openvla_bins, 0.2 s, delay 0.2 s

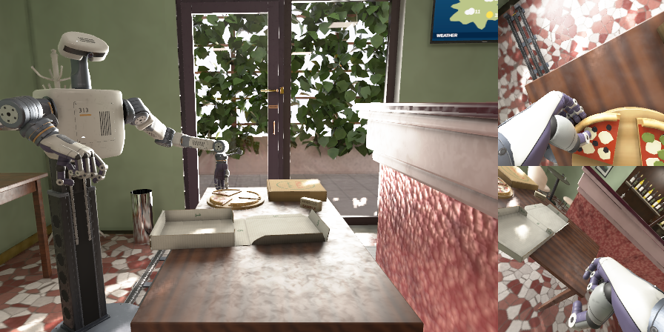R -413 50 849, 9 98 19, 99 -11 6, 28, tips 16 17 107, 16 77 108, 6 44 74, -9 40 66, -21 39 60. L -117 117 1764, 15 82 -55, 14 -57 -81, 24, tips 15 -27 124, 21 -66 126, 4 -66 125, -13 -66 122, -27 -69 109. Base. Camera 1282, -1 -98 -18

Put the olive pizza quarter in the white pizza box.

128 128 128 128 128 128 76 128 128 128 128 128 128 128 128 128 128 128 128 128 128 128 128 130 127 128 128 128 36 128 124 128 128 133 128 128 132 128 128 133 128 128 132 128 128 128 128
